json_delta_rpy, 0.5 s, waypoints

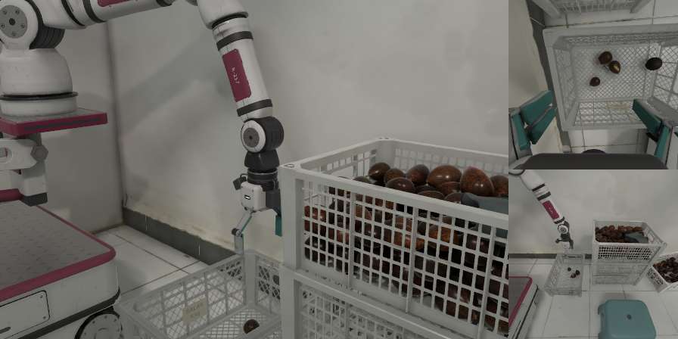R 619 -469 238, 0 0 -100, -100 8 0, 120. Camera -48 -1087 658, 70 67 -26, 69 -72 -1

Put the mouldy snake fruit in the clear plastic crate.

{"arm": {"position": {"x": 0.7, "y": 0.0, "z": 3.0}, "rotation": {"roll": 0.2, "pitch": 0.1, "yaw": 0.0}}}
